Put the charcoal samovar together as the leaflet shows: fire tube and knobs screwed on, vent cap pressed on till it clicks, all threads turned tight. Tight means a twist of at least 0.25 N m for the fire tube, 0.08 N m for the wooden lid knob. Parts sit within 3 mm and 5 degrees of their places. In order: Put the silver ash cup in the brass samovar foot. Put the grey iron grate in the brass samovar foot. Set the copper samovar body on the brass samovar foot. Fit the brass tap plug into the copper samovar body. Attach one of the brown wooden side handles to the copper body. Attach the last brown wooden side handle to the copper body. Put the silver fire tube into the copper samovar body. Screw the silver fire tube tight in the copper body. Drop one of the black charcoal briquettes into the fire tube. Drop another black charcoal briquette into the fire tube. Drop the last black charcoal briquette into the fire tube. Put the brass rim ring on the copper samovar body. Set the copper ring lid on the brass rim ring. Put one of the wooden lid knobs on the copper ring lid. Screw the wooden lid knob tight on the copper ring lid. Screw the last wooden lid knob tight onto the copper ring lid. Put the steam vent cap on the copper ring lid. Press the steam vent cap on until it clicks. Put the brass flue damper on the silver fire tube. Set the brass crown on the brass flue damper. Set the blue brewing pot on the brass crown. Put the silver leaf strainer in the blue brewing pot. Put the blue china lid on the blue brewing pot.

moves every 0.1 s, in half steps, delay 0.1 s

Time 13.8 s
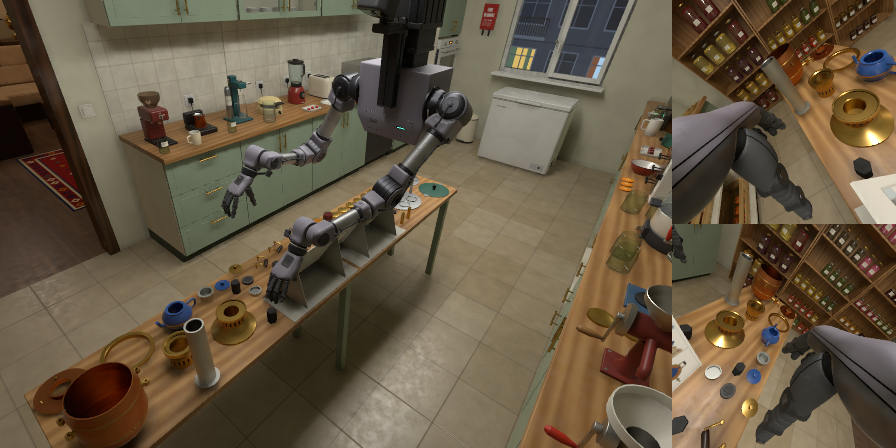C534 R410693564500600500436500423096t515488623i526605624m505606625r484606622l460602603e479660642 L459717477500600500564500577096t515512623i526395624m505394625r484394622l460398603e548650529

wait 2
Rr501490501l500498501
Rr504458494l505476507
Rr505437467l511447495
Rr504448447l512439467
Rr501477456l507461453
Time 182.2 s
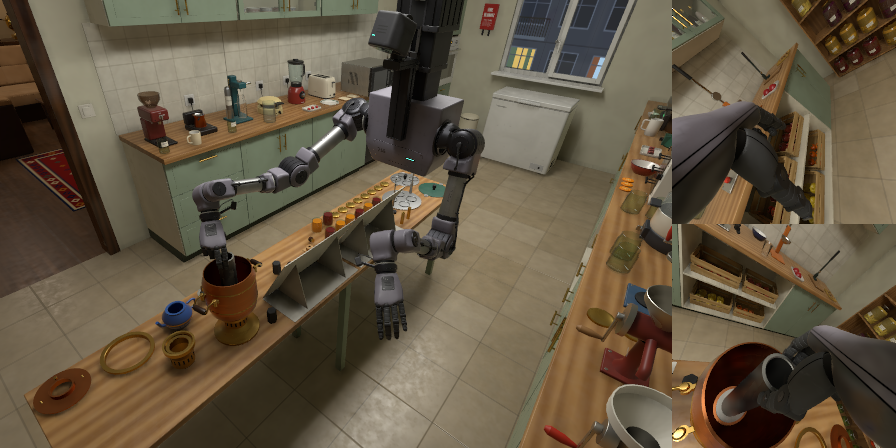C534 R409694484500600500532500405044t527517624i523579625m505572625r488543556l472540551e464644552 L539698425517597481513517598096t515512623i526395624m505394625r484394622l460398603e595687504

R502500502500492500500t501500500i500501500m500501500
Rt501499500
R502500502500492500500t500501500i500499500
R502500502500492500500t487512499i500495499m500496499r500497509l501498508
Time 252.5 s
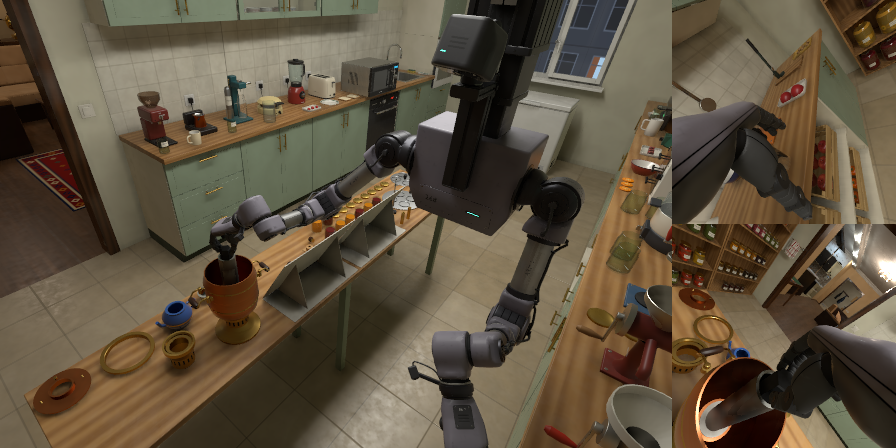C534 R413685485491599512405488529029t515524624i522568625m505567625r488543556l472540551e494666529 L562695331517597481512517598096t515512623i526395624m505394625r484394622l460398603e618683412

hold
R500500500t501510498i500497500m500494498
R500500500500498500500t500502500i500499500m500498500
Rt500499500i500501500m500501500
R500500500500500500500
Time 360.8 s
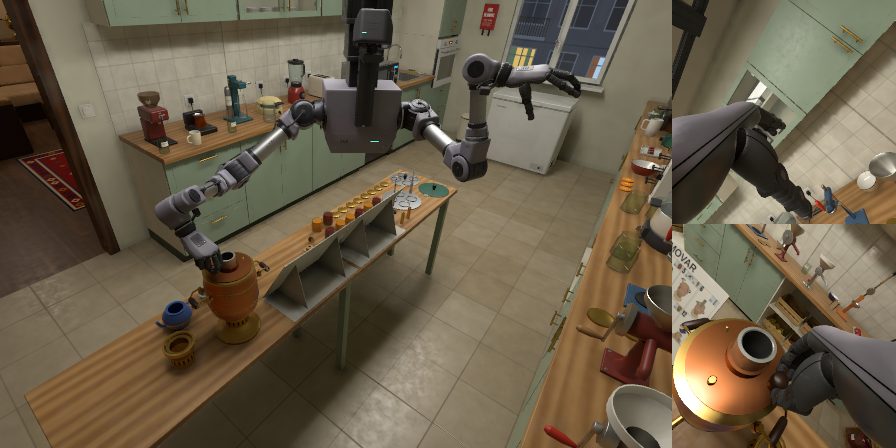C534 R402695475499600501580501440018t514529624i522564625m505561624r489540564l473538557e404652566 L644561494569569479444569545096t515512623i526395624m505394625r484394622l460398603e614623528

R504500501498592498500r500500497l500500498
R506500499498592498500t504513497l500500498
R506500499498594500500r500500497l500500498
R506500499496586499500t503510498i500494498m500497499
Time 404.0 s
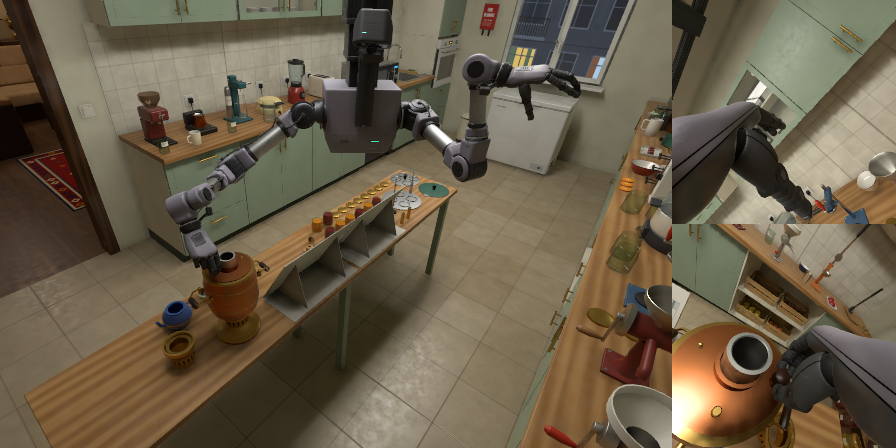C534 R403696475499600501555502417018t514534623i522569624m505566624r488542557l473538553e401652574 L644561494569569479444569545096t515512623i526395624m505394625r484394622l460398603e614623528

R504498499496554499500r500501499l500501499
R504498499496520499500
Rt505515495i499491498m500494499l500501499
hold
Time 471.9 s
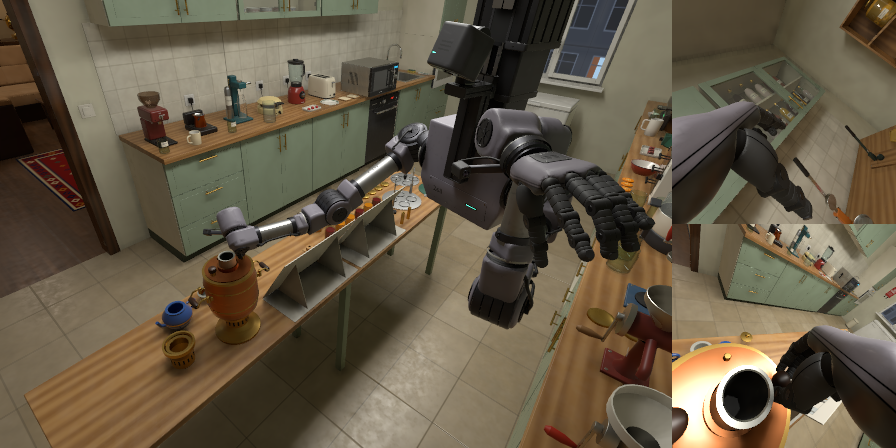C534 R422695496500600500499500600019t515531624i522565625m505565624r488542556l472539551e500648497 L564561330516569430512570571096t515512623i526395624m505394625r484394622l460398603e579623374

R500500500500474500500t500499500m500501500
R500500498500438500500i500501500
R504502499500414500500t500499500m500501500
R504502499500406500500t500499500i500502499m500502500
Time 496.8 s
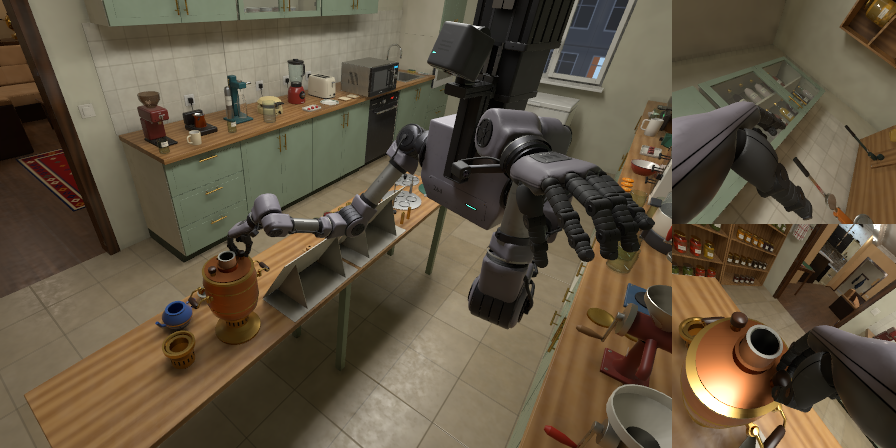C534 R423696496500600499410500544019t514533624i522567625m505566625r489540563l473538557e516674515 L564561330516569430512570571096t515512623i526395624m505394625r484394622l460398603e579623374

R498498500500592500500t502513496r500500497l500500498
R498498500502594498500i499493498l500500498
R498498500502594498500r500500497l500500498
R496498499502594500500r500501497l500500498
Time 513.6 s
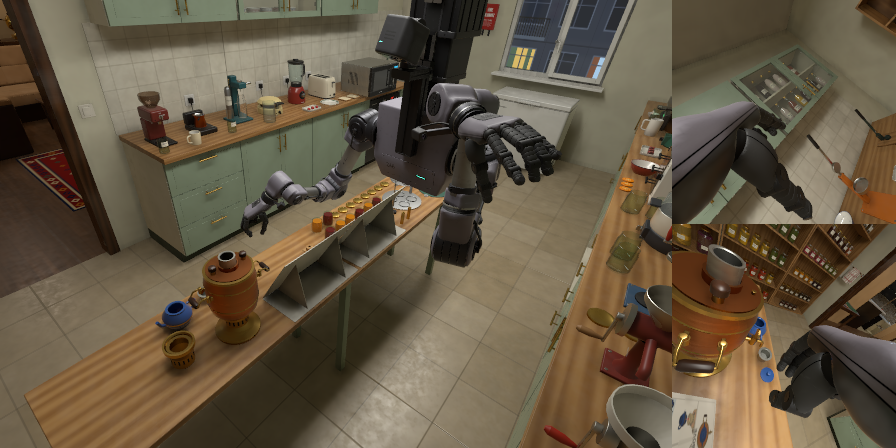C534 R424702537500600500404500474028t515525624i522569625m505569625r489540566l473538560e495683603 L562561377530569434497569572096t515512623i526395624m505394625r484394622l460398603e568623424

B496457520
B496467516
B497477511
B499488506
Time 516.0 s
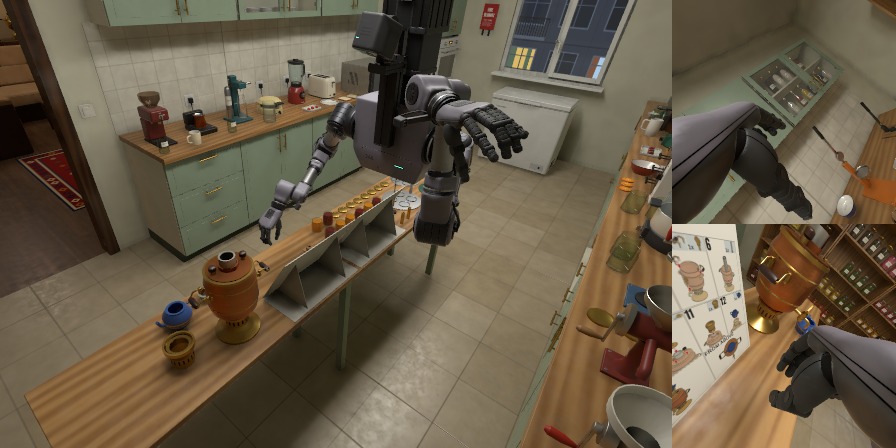C534 R440733565499600500444500417028t515525624i522569625m505569625r489540566l473538560e494660651 L560561391534569436492569572096t515512623i526395624m505394625r484394622l460398603e563623436

R551558545500466498500
R555560546500464498500
R551556543498466500500
R553558544498464500500
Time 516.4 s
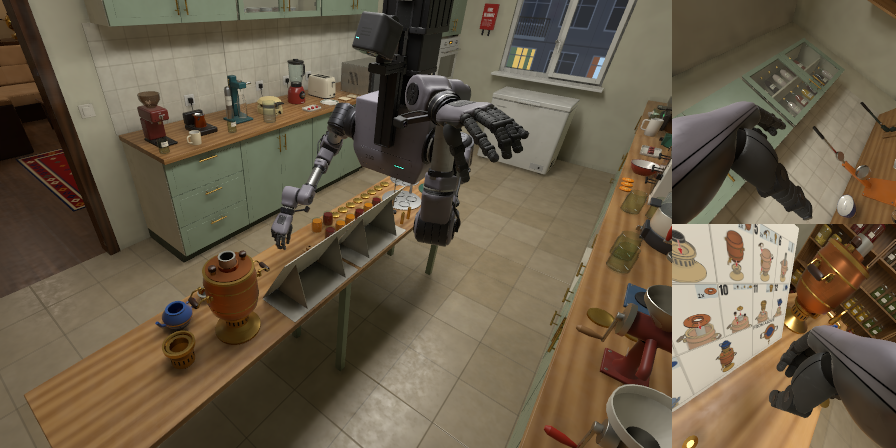C534 R453747576499600500471500404028t515525624i522569625m505569625r489540566l473538560e500656655 L560561391534569436492569572096t515512623i526395624m505394625r484394622l460398603e563623436

R551558543500464498500
R551558543502464498500
R548552539500468498500
R541542531500474498500
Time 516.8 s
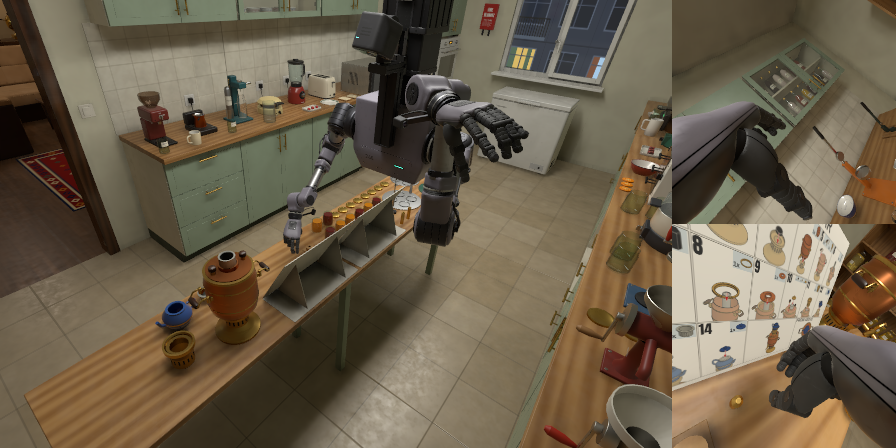C534 R464760586499600500496500400028t515525624i522569625m505569625r489540566l473538560e501656655 L560561391534569436492569572096t515512623i526395624m505394625r484394622l460398603e563623436

R527530521500482498500
R516520513500488498500
R507508505
R502502502500498500500
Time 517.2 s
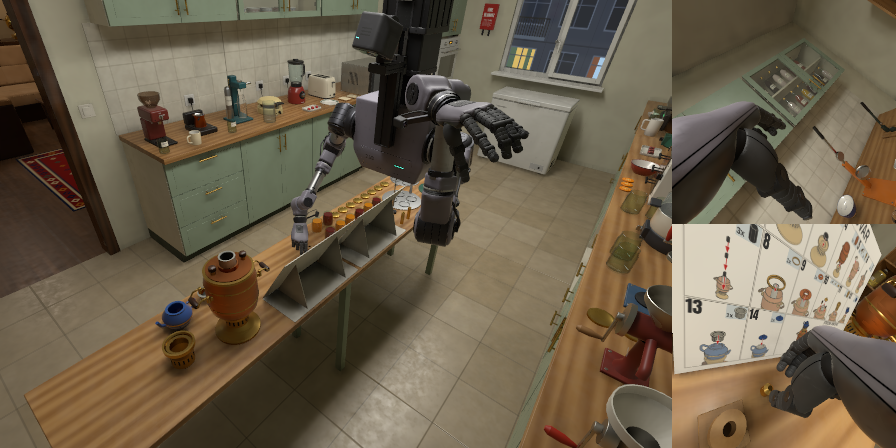C534 R470766590500600500509500400028t515525624i522569625m505569625r489540566l473538560e502658654 L560561391534569436492570571096t515512623i526395624m505394625r484394622l460398603e563623436

hold
R500500500
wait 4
R500504500
R500510500
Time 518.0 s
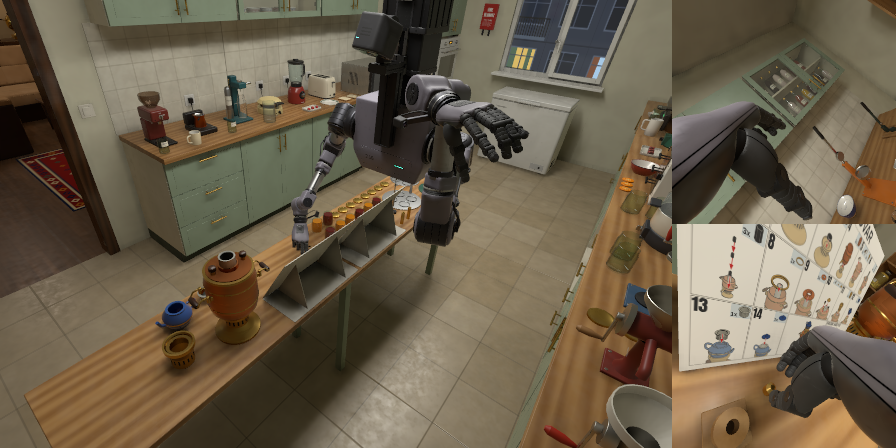C534 R470766590500600500509500400028t515525624i522569625m505569625r489540566l473538560e502658654 L560561391534569436492570571096t515512623i526395624m505394625r484394622l460398603e563623436

R500518500
R500524500
R500528500
R500526500502498498500
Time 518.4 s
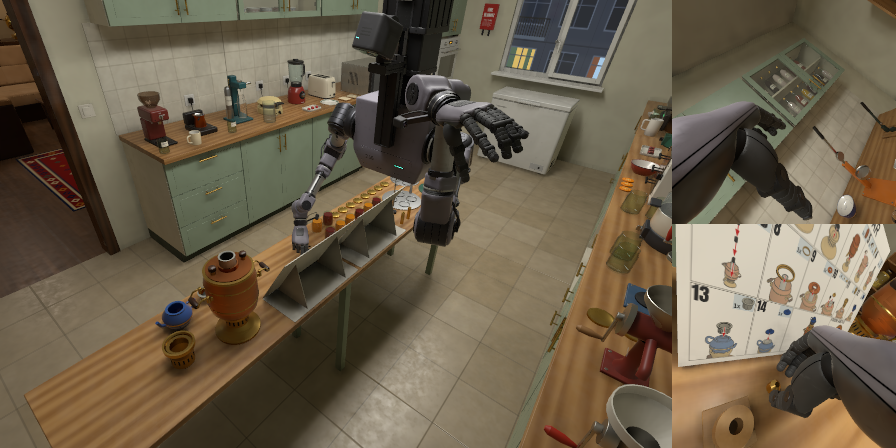C534 R470771590500600499509500400028t515525624i522569625m505569625r489540566l473538560e503662651 L560561391534569436492570571096t515512623i526395624m505394625r484394622l460398603e563623436

R498520498
R498512500t500501500i500498500m500499500
R500506502t500504500i500495500m500496500
hold
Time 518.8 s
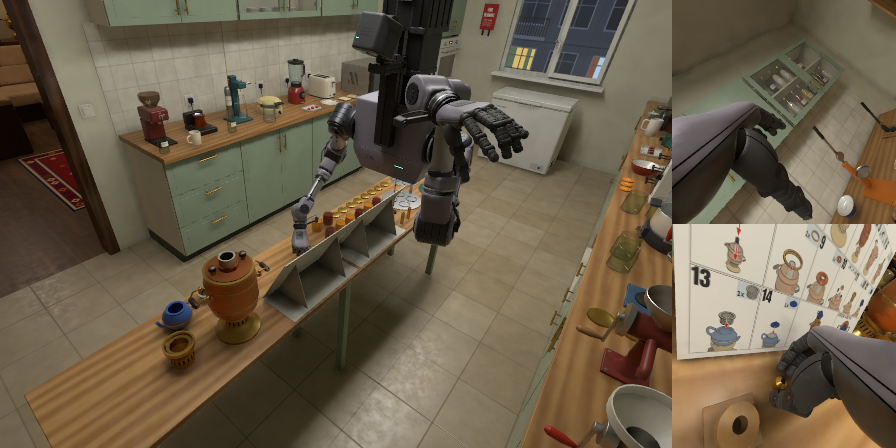C534 R469774590501600500510500400026t515526624i522567625m505568625r489540566l473538560e504664649 L560561391534569436492570571096t515512623i526395624m505394625r484394622l460398603e563623436

Rt500504500i500495500m500496500
Rt500503500i500495500m500496500
Rt500503500i500495500m500496500
Rt500503500i500495500m500495500
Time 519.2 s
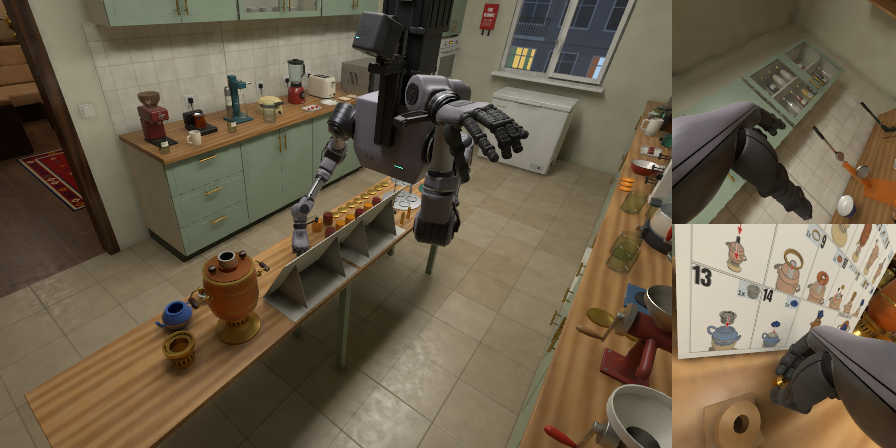C534 R470774590500600500510500400016t515531624i522561625m505562625r489540566l473538560e504664649 L560561391534569436492570572096t515512623i526395624m505394625r484394622l460398603e563623436

Rt500503500i499495500m500495500
Rt500499500i500499500m500495500
R500500500m500498500
Rt500505499i500496499m500499499
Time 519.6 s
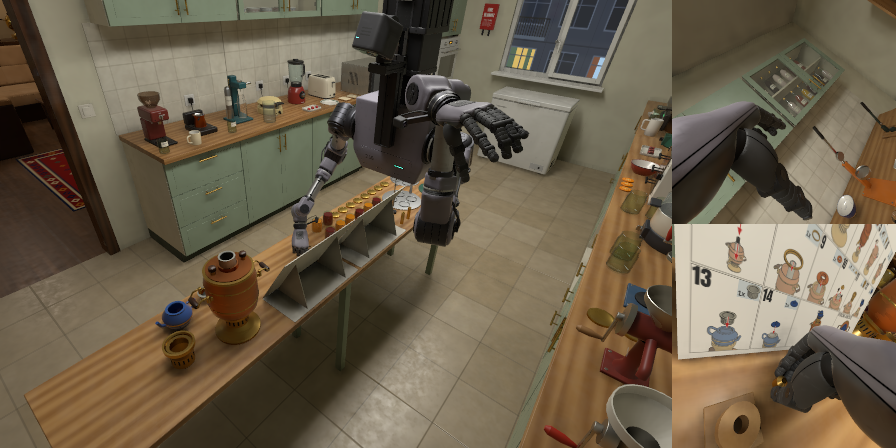C534 R470774590500600500510500400014t515530625i521559626m505558626r489540566l473538560e504664649 L560561391534569436492570571096t515512623i526395624m505394625r484394622l460398603e563623436

Rt501511497i499494498m500498498r500500497l500500498
Rt500509498i500495499m500499499
Rt501509498i500495498m500498499r500500497l500500497
R500494500m500497499r500500497
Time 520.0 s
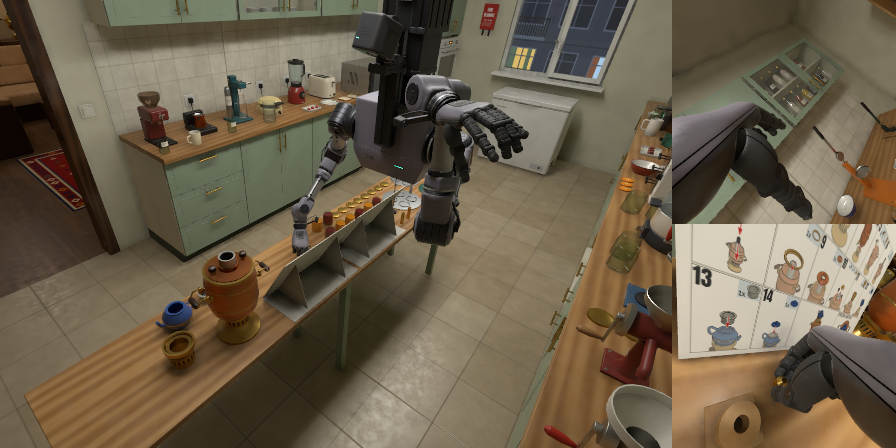C534 R470774590501600500510500400012t515532624i521558626m505559625r489540563l473538558e504664649 L560561391534569436492570571096t515512623i526395624m505394625r484394622l460398603e563623436

R500484498l500500498
R497470495500502500500r500500497l500500498
R491458492r500501497l500500498
R481448480500504500500t501509497i500494498l500500498
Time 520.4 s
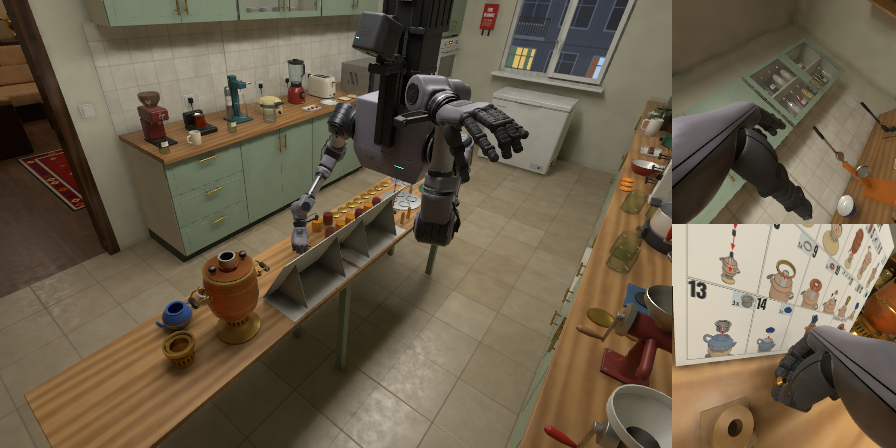C534 R469768589501600501509500400011t515532624i521558625m505558625r489540559l473538555e502660652 L560561391534569436492570571096t515512623i526395624m505394625r484394622l460398603e563623436

R469440466500506500500r500501497l500501498
R460438452500508500500t501510497m500496498r500501498l500501498
R451438445500510502500i499493498l500501498
R445438440498512502500t502511497r500501499l500501498
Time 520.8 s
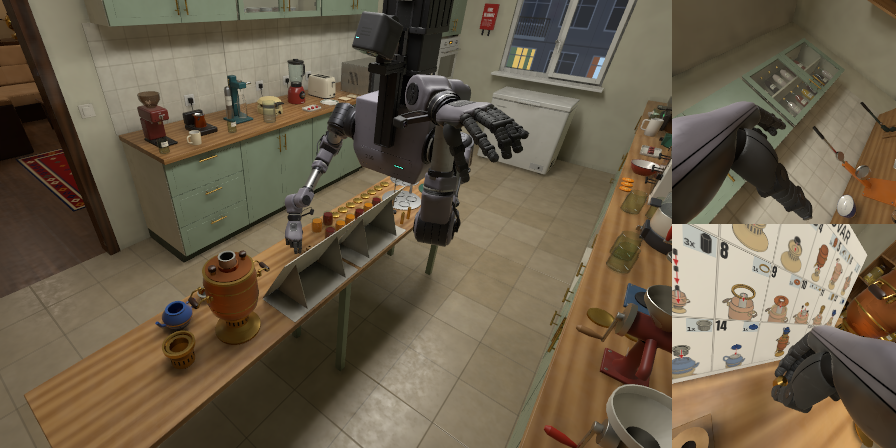C534 R460755580500600501503501400011t515532624i521558625m505558625r488542557l473539553e496657654 L560561391534569436492570571096t515512623i526395624m505394625r484394622l460398603e563623436

R446438438498512500500r500501499
R445438440500512500500l500501499
R447438440500512500500
R446438438500512500500
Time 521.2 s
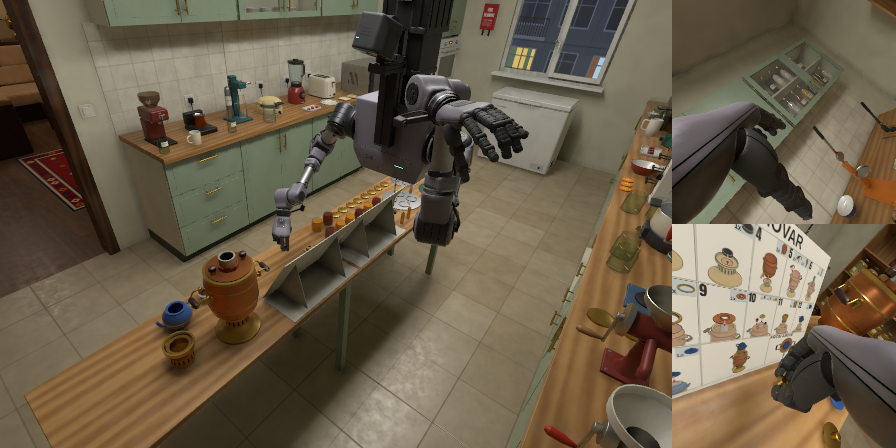C534 R449741566501600500494500400011t515532624i521558626m505558625r488543556l472540551e487657652 L560561391534569436492570571096t515512623i526395624m505394625r484394622l460398603e563623436

R446438438500512500500
R446438438500512502500
R445436440500512502500
R447438440500510500500
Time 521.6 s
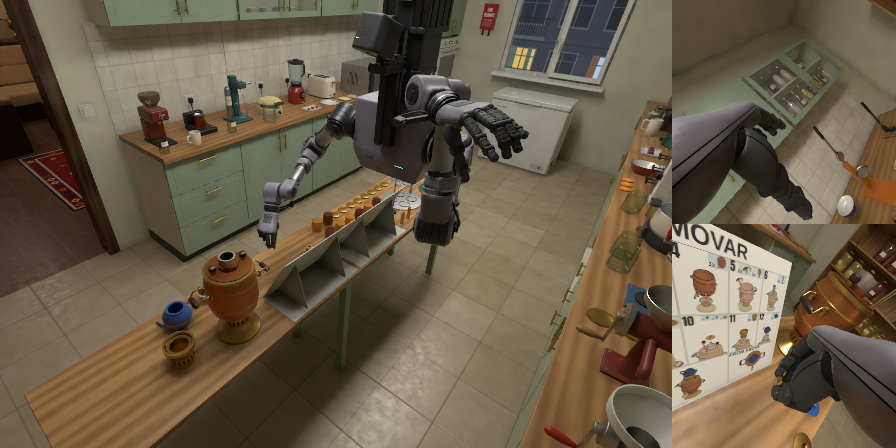C534 R437727553500600500485500401011t516532624i521558626m505558625r488543556l472540551e478660645 L560561391534569436492570571096t515512623i526395624m505394625r484394622l460398603e563623436

R445438440500510500500
R447438440500512500500
R447438440500512500500
R447440440500510502500
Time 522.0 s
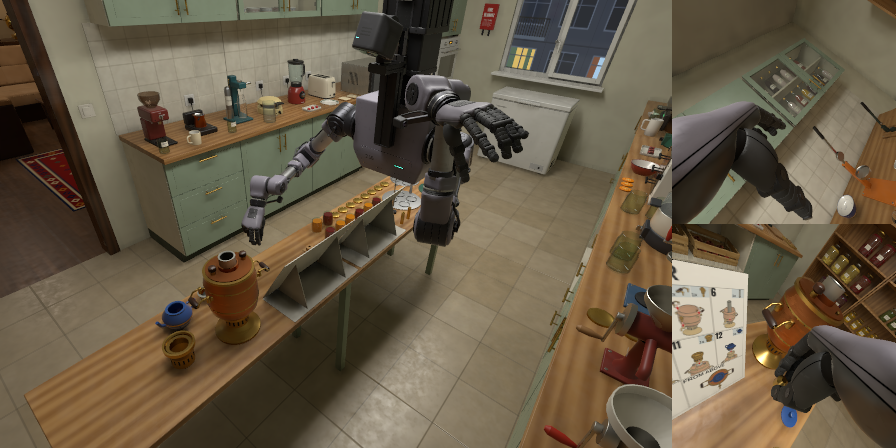C534 R425714540501600500476501403011t516532624i521558626m505558625r488543556l472540551e470666633 L560561391534569436492570571096t515512623i526395624m505394625r484394622l460398603e563623436

R446438438500510502500
R446438438500512500500
R448440438500512500500
R452446435500512502500
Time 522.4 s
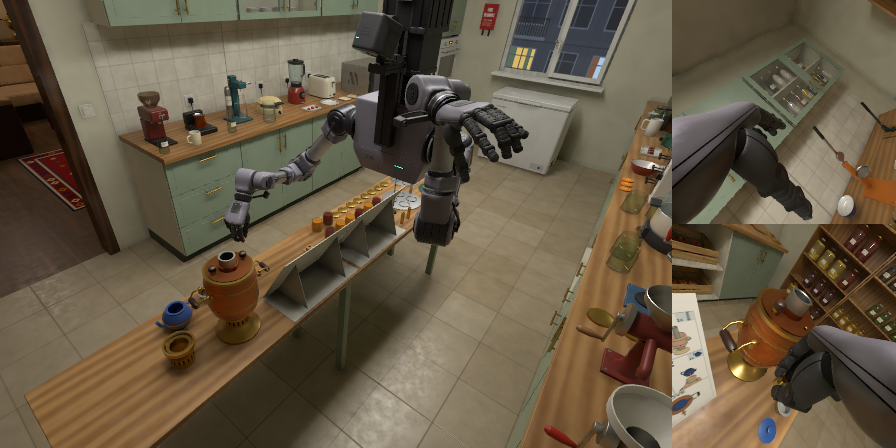C534 R414702528501600500469500405011t516532624i521558626m505558625r488543556l472540551e466673618 L560561391534569436492570571096t515512623i526395624m505394625r484394622l460398603e563623436

R458454428500514502500
R465466419500516500500
R473476412500518500500
R480486415502516502500
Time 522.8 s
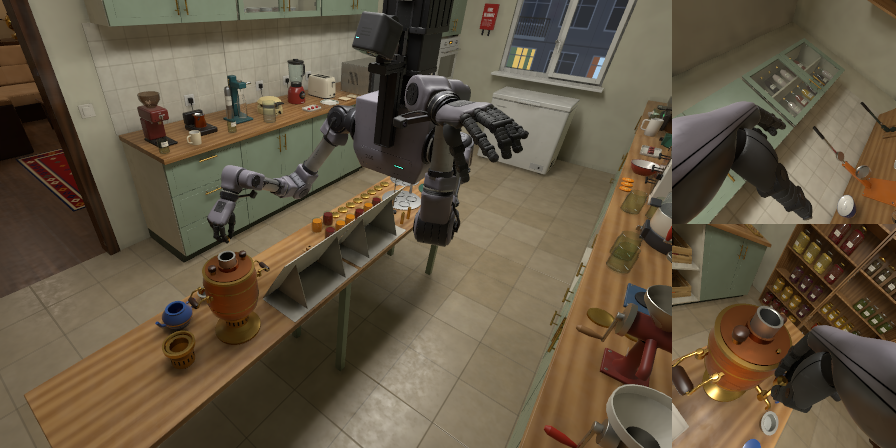C534 R406692511501600499459500409011t516533624i521558626m505558625r488543556l472540551e464679591 L560561391534569436492570571096t515512623i526395624m505394625r484394622l460398603e563623436

R488492427502514502500
R491496448500512502500
R494498466500508502500
R498500486
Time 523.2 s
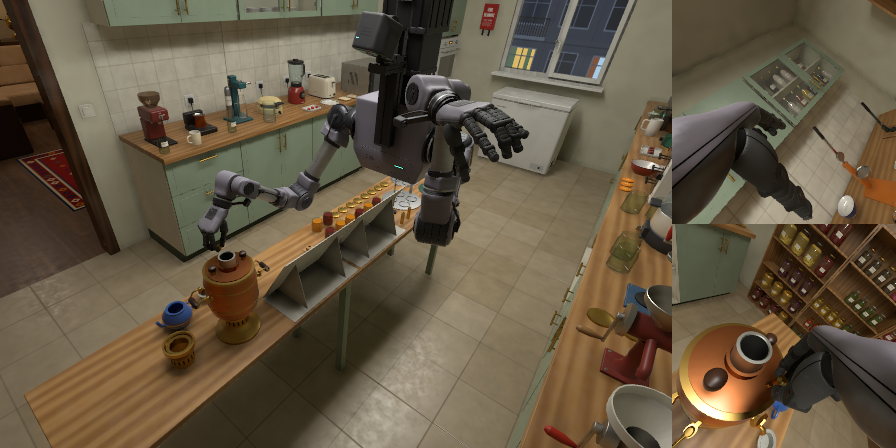C534 R403691496501600500450500414011t516533624i521558626m505558625r488543556l472540551e468678565 L560561391534569436492570571096t515512623i526395624m505394625r484394622l460398603e563623436

hold
hold
hold
Rt500511497
hold
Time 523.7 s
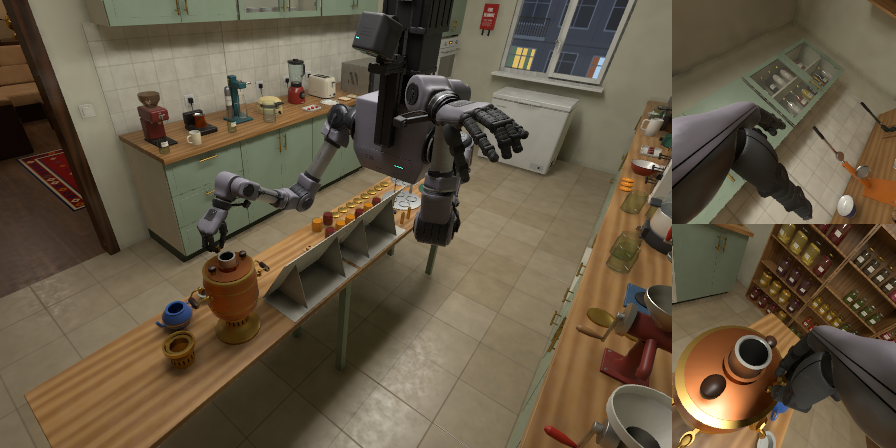C534 R403691496500600500449500414011t516533624i521558626m505558625r488543556l472540551e468678564 L560561391534569436492570571096t515512623i526395624m505394625r484394622l460398603e563623436

hold
R500502500
R500506500500500498500
R500510500
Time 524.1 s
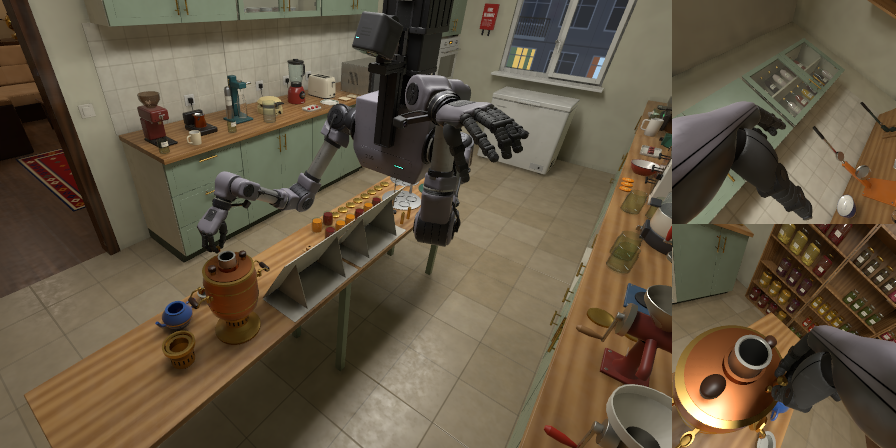C534 R403691496500600500449500414011t515533624i521558626m505558625r488543556l472540551e468678564 L560561391534569436492570571096t515512623i526395624m505394625r484394622l460398603e563623436

R500512500498500498500
R500512500
R500512500498500498500
R500510500499500496500
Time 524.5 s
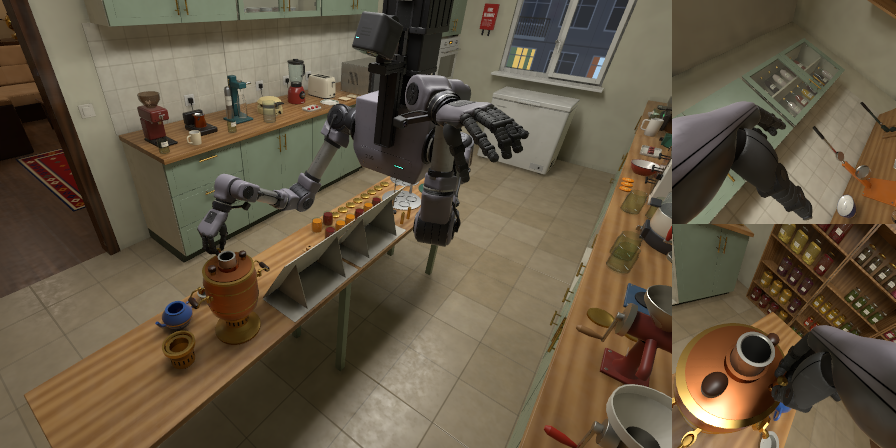C534 R403693496502600499449500414011t515533624i521558626m505558625r488543556l472540551e468679566 L560561391534569436492569572096t515512623i526395624m505394625r484394622l460398603e563623436

R500510500
R500508500498500500500
R502508500498500500500
R500506500
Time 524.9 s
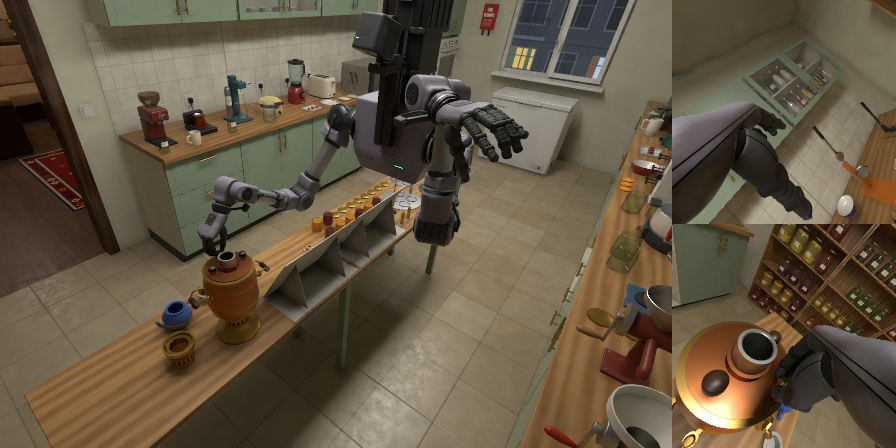C534 R403695496503600498449500414011t515533624i521558626m505558625r488543556l472540551e468679567 L560561391534569436492570571096t515512623i526395624m505394625r484394622l460398603e563623436

R500506500
R500504500
R500506500
R500506500
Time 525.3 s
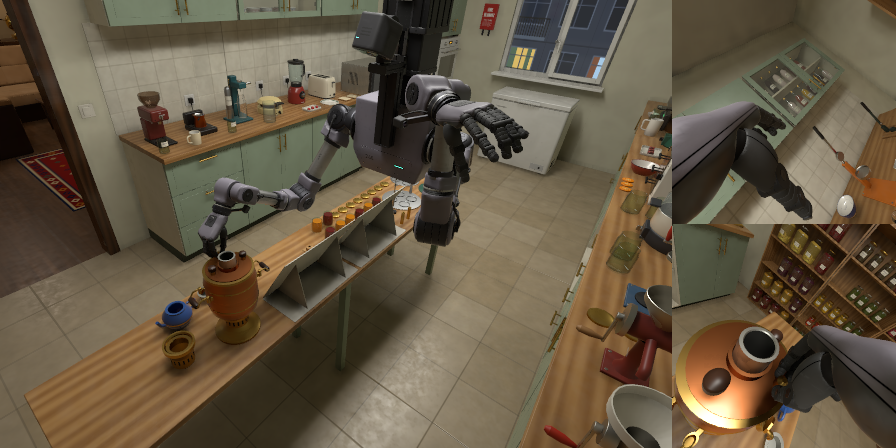C534 R403697496504600498449500414011t515533624i521558626m505558625r488543556l472540551e469679567 L560561391534569436492570571096t515512623i526395624m505394625r484394622l460398603e563623436

R500506500
R500504500
R500504500
R500506500
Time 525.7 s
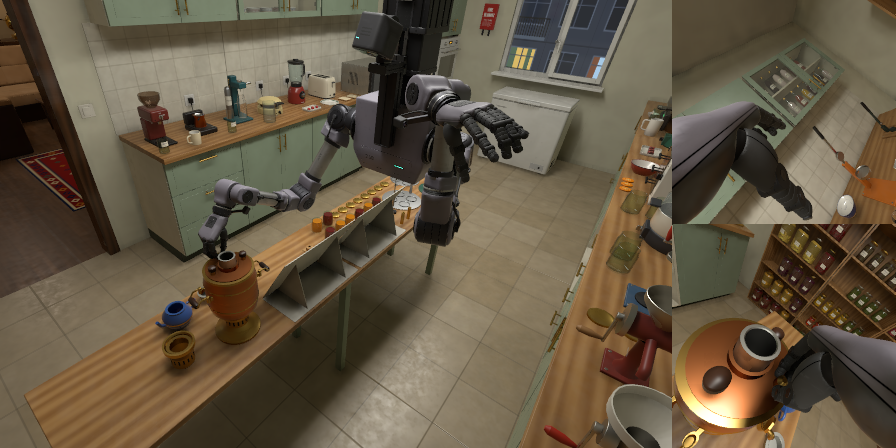C534 R403698496504600498449500414011t515533624i521558626m505558625r488543556l472540551e469680567 L560561391534569436492570571096t515512623i526395624m505394625r484394622l460398603e563623436

R500506500t502510497i499492497m500496499
R500504500
R500500500
hold
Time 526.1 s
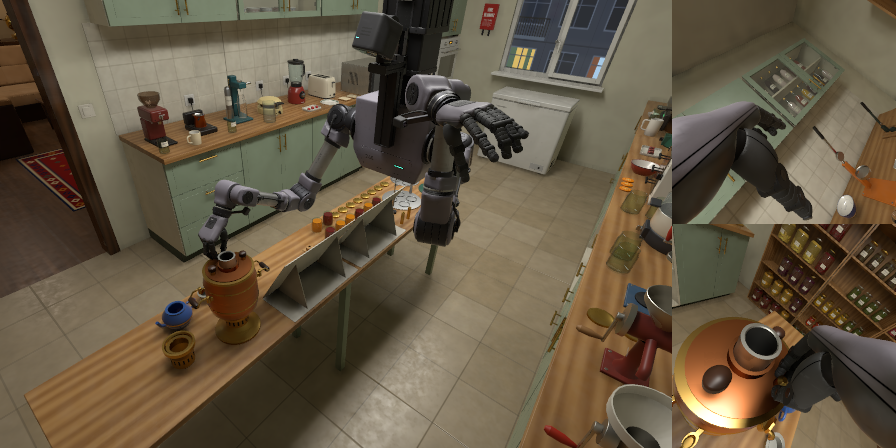C534 R403698496504600498449500414011t515532624i521558625m505558625r488543556l472540551e469680567 L560561391534569436492570571096t515512623i526395624m505394625r484394622l460398603e563623436

hold
hold
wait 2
R502500500t501506499i500496499m500498500
R502500500500498500500t499500500i500499500m500499500
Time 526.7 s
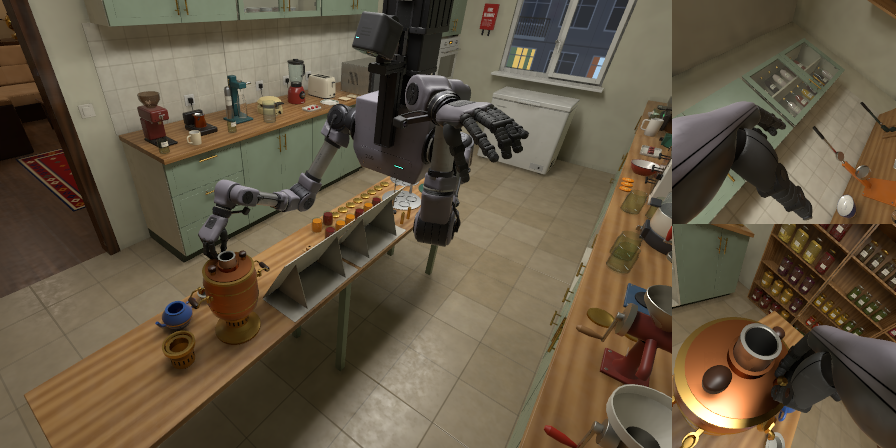C534 R403698496504600498449500414011t515532624i521558625m505558625r488543556l472540551e469680567 L560561391534569436492570571096t515512623i526395624m505394625r484394622l460398603e563623436

Rt500499500i500501500m500501500
R500500500500500500500
R500494500500502500500t500499500i500501500m500501500
R500488500t500499500i500501500m500501500
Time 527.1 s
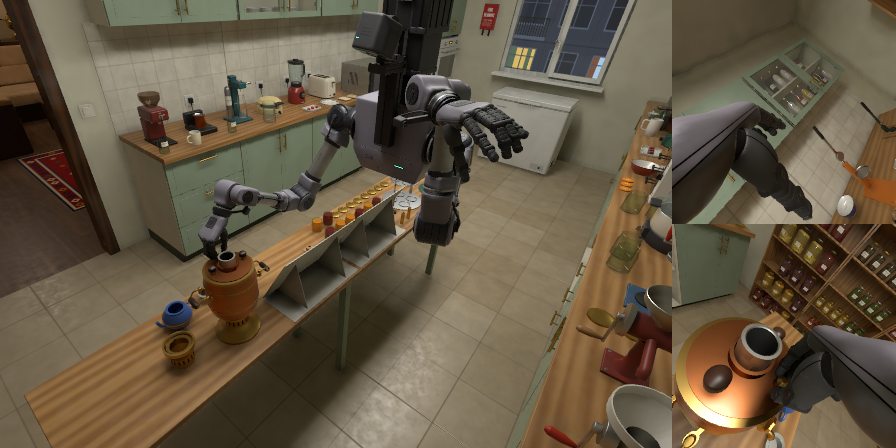C534 R403698496504600498450500413014t515531624i522559626m505560625r488543556l472540551e469680567 L560561391534569436492570571096t515512623i526395624m505394625r484394622l460398603e563623436

R500480500502500502500t500495500i501505500m500506500
R500476502t500494500i501509500m500508500r500498505l500499504
R500478500503500505500i501507500r500497506l501498505
R500486500503500505500t500504500i500496500m500497500r500498510l501498508
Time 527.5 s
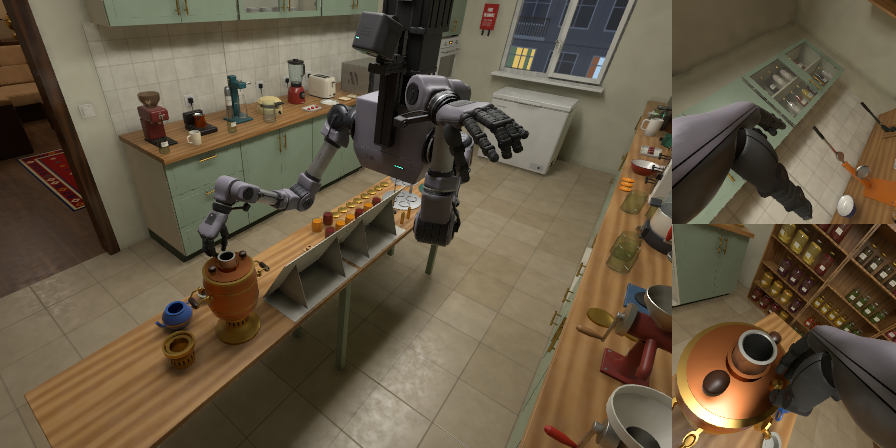C534 R403693496501600499449500414027t515525624i522567626m505567626r488541560l473539554e469679565 L560561391534569436492569572096t515512623i526395624m505394625r484394622l460398603e563623436

Rt500507500
Rm500494500r500500504
Rt500505500i499494500m500494500
Rt500505500i499494500m500494500
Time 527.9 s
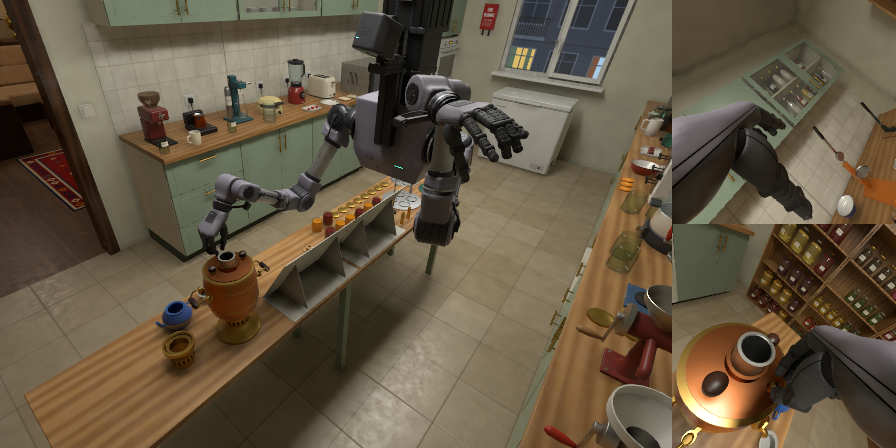C534 R403693496501600500450500414013t515532624i522560626m505560626r489540566l473537560e469679565 L560561391534569436492570571096t515512623i526395624m505394625r484394622l460398603e563623436

Ri499493500m500494500
Rt500505500i499493499m500494499
Rt500505500m500494500
Rt500505500m500496500
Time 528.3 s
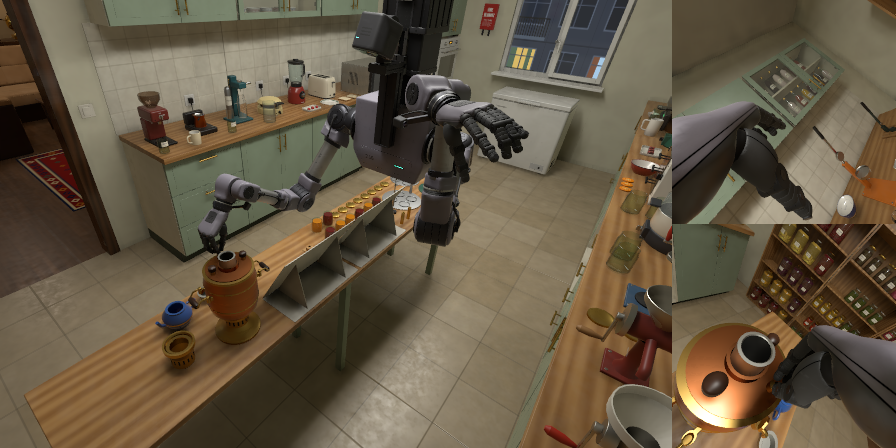C534 R403693496501600500450500414000t515537625i521551625m505553625r489540566l473537560e469679565 L560561391534569436492570571096t515512623i526395624m505394625r484394622l460398603e563623436

Rt500505500
Rt500503499i500498499m500498499
Rt501509497i500495499m500496498r500500499l500500499
Rt501509496i500495498r500500497l500500497
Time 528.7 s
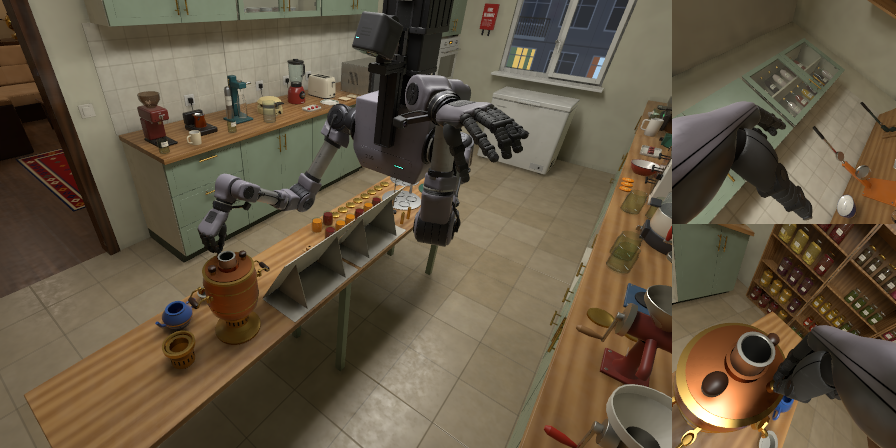C534 R403693496501600500450500414000t515541624i521551626m505550625r489540566l473537559e469679565 L560561391534569436492570571096t515512623i526395624m505394625r484394622l460398603e563623436

Rt500504499i500497499m500498499
R500502500r500500497
R500506500r500500497l500501498
R500508500t501504499r500501498
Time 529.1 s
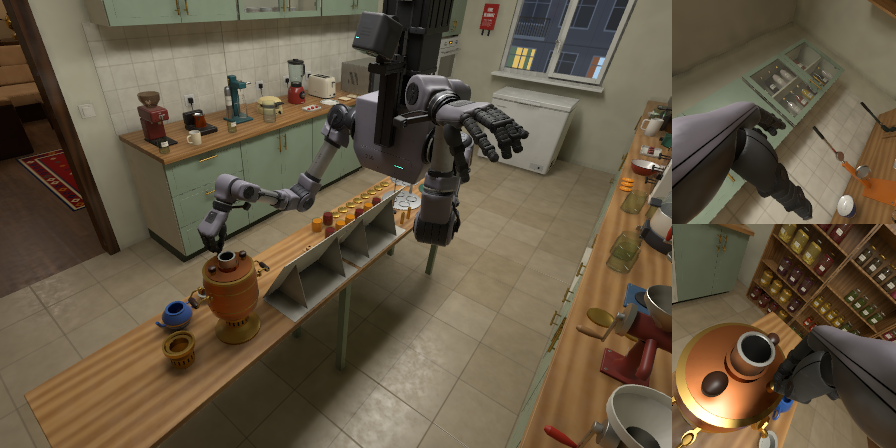C534 R403693496501600500450500414000t515541624i521551625m505549625r489540563l473537557e469679565 L560561391534569436492570571096t515512623i526395624m505394625r484394622l460398603e563623436

R500508500r500501498
R500506500
R500506500
R500508500t501510496i500494498m500496498
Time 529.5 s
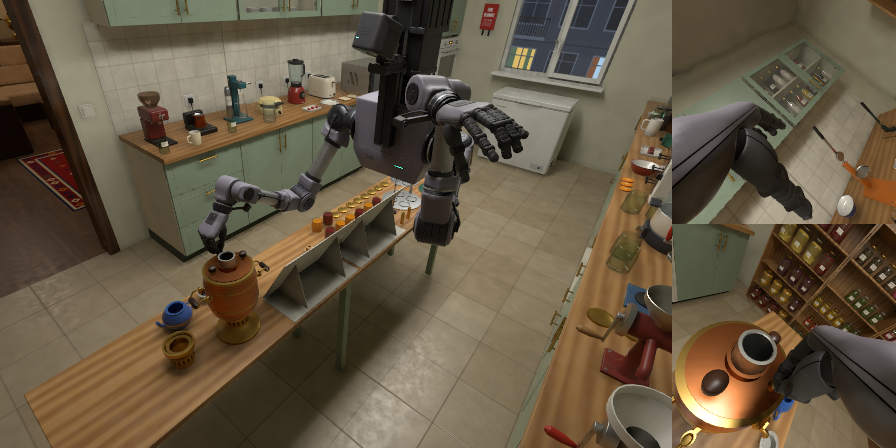C534 R403694496500600500450500414000t515541624i521551625m505549624r488541560l473538555e469679565 L560561391534569436492570571096t515512623i526395624m505394625r484394622l460398603e563623436

R502510500t502515494i499492497m500494497r500501499l500501498
R502512502t501511496m500496498r500501498
R502514502t501506498i500495498m500498499r500500499
R502516502r500499501l500500501
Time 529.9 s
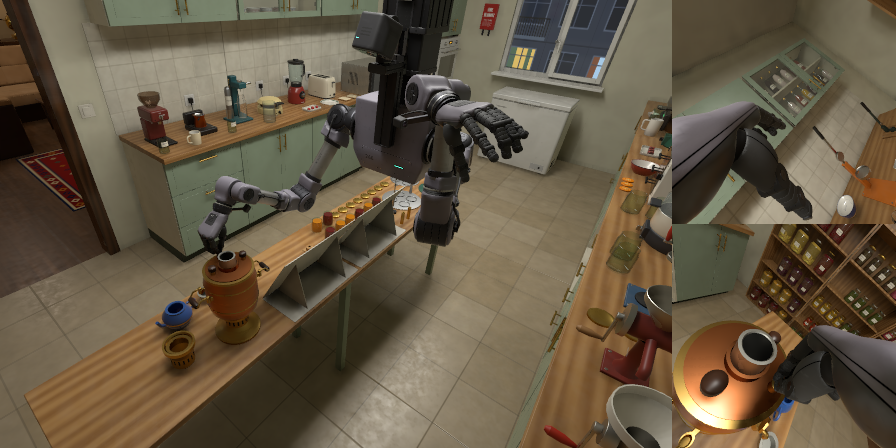C534 R403695496500600499450500414000t515541624i521550625m505547624r488542559l472539553e469679565 L560561390534569436492570571096t515512623i526395624m505394625r484394622l460398603e563623436

R502518502m500499500l500499501
R504518503r500500502l500499502
R502500502500500500500
Rr500500501
Ri500497499
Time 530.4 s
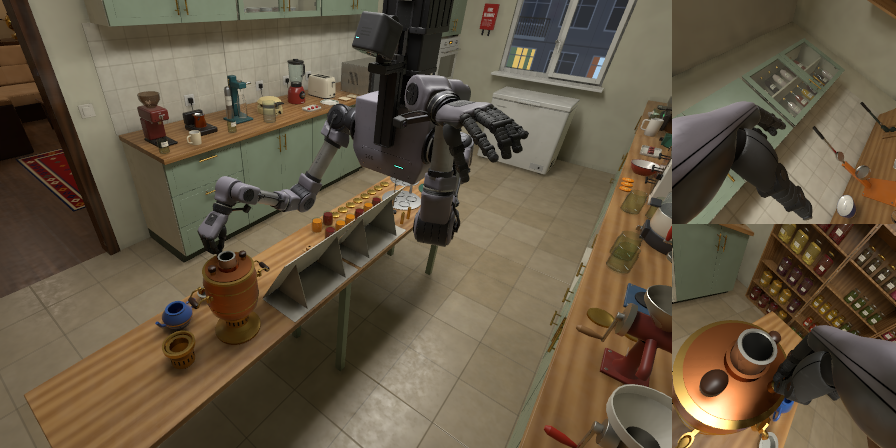C534 R403695496500600499450499414000t515540624i521550625m505548624r488541561l473538555e469679565 L560561391534569436492570572096t515512623i526395624m505394625r484394622l460398603e563623436

Rt501509497i500496498
Rt501510497i500495498m500498499r500500499l500500499
Rt501511496
R502502500502500500500t501512496i499494498m500497498
R502496500t502513496r500501499l500501499
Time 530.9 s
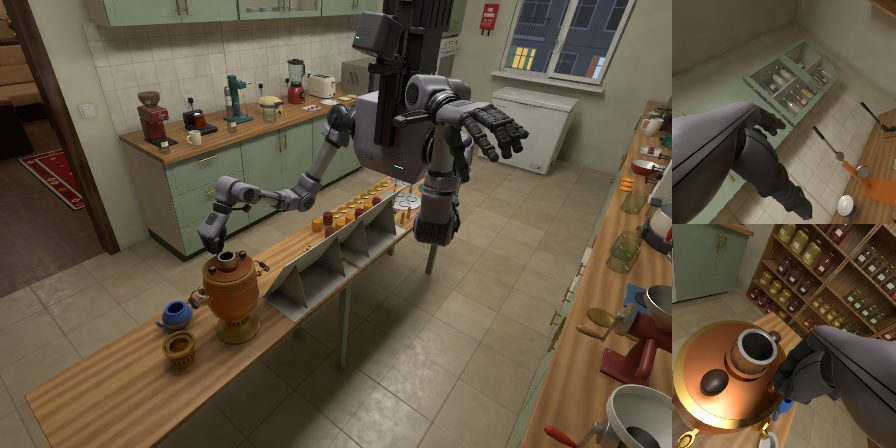C534 R403695496500600499450499414000t515541624i521551625m505548624r488541560l473538555e469679566 L560561391534569436492570571096t515512623i526395624m505394625r484394622l460398603e563623436

R500488502t501508497
R494478509i500495498m500498499r500500499
R484474520498502498500
R472480536496504497500t501501499i500502500m500505500r500499502l500499501
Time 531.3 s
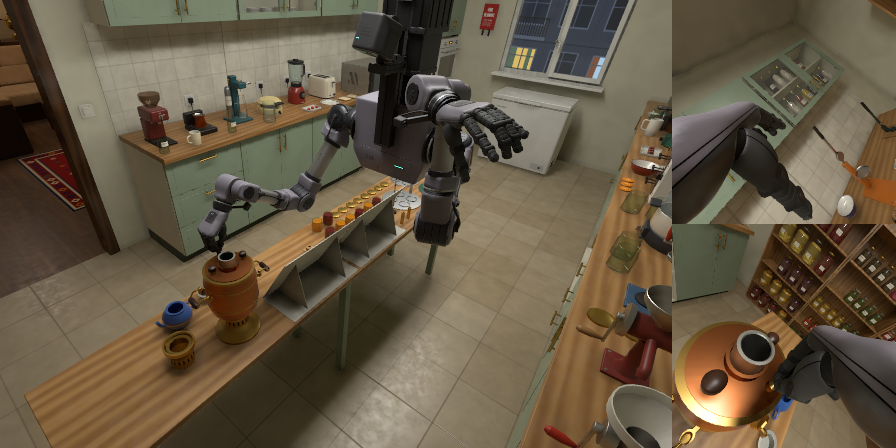C534 R402691497500600500449500414000t515542624i521551625m505548624r488542559l472539554e467678567 L560561390534569436492570571096t515512623i526395624m505394625r484394622l460398603e563623436

R463494550496504497500t500489500i501513501m500516501r500499505l500499504
R460516564496506497500t500481501i502517501m500521502r500499506l500499505
R466536569496506497500t500482501i502516500m500518501r500499505l500499504
R478554567498504500500i501510499
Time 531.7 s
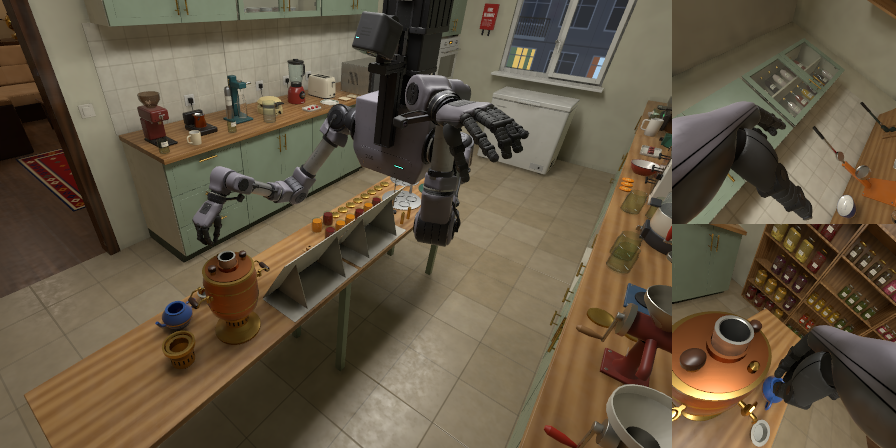C534 R394692509502600497446499416021t515529624i522564626m505565626r489540565l473538558e460676584 L560561391534569436492569572096t515512623i526395624m505394625r484394622l460398603e563623436

R489568565498504500500
R497578564500504500500
R501580563502504500500
R502578559502504502500
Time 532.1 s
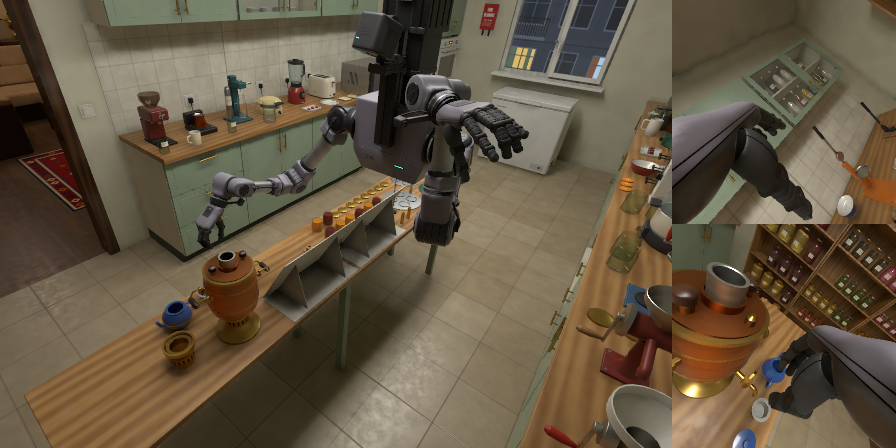C534 R392705522502600497444499417034t515523624i523571625m505571625r489540566l473538559e461676598 L560561391534569436492569572096t515512623i526395624m505394625r484394622l460398603e563623436

R501580563502504502500
R501582563502504500500
R502580561502504500500
R502578561500504500500
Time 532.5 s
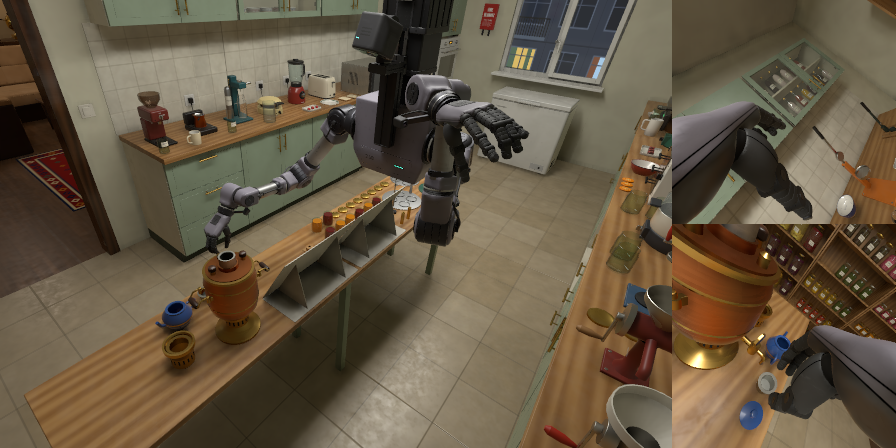C534 R392725537502600499441500419034t515522624i523571625m505571625r489540566l473538559e467676612 L560561391534569436492569572096t515512623i526395624m505394625r484394622l460398603e563623436

R502578561502504500500
R501582563502504502500
R502582561502504502500
R502580561502504500500
